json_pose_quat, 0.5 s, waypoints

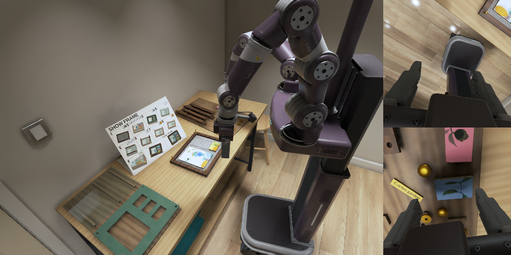R 405 -437 83, 0 0 -100, -35 -94 0, 85. L 316 266 321, 2 0 -100, 11 -99 0, 78. Base. Camera 225 854 870, 28 -75 -60, -95 -29 -9
{"right": {"position": [0.405, -0.437, 0.083], "rotation": [0.002, -0.984, 0.176, 0.000], "gripper": 0.085}, "left": {"position": [0.316, 0.266, 0.321], "rotation": [0.001, -0.998, -0.057, -0.008], "gripper": 0.078}, "base": [0.000, 0.000, 0.000]}

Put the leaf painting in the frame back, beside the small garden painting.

{"right": {"position": [0.405, -0.447, 0.074], "rotation": [0.000, -0.975, 0.220, 0.000]}, "left": {"position": [0.316, 0.266, 0.320]}, "base": [-0.001, 0.001, 0.001]}
